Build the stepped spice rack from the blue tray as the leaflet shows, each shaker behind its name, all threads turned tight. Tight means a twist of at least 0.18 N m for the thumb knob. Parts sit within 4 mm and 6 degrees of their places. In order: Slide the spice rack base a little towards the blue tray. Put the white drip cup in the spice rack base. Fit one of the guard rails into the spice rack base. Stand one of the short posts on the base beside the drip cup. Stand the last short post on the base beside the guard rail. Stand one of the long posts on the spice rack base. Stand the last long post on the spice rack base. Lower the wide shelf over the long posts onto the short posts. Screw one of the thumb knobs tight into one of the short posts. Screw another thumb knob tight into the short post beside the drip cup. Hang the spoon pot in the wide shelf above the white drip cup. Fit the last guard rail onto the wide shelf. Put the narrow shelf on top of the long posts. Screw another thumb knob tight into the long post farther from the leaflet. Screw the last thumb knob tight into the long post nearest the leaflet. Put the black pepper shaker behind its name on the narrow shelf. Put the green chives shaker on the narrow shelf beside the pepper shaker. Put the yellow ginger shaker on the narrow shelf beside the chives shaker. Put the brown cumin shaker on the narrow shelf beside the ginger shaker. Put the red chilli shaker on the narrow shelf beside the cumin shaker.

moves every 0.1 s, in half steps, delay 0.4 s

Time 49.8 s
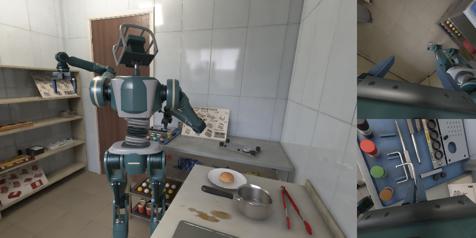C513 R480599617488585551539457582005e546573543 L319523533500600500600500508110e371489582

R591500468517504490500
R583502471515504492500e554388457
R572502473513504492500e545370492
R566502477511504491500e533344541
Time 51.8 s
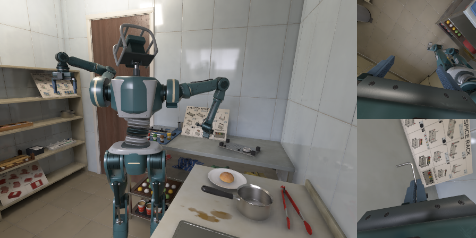C513 R567599585521544587526411538005e570502536 L319522533500600500600500508110e371488582

R592506464517508490500
R585516465515506490500
R575526470513506492500
R556526477509506493500
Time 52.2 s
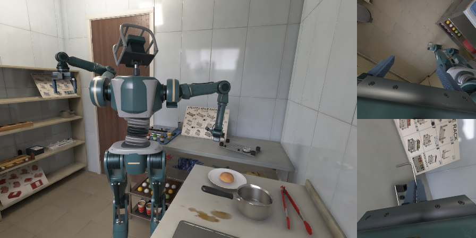C513 R587600578528530591520405525005e572509532 L319523533500600500600500508110e371489582

R534520488507504495500
R515512496
R504504499
hold
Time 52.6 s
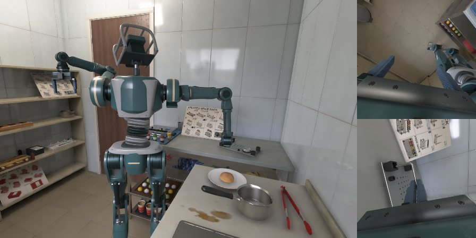C513 R605604570534519592515402514005e573521526 L319523533500600500600500508110e371489582

hold
R500504500
R502508500
R502510500
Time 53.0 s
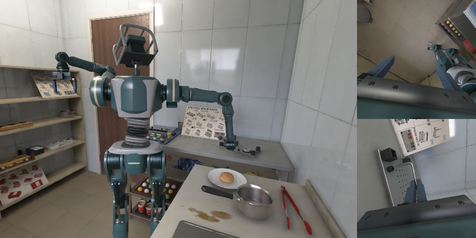C513 R608606569535516592514402512005e573524524 L319523533500600500600500508110e371489582

R502512500498500498500
R500514500
R500514500
R500510500
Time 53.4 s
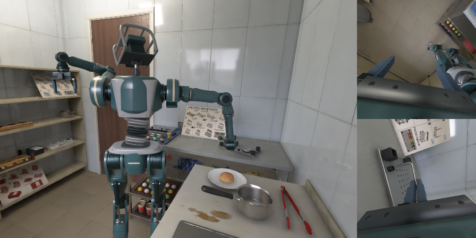C513 R608607569535516592514402512005e573525523 L319523533499600500600500508110e371489582

hold
hold
R500500500
hold
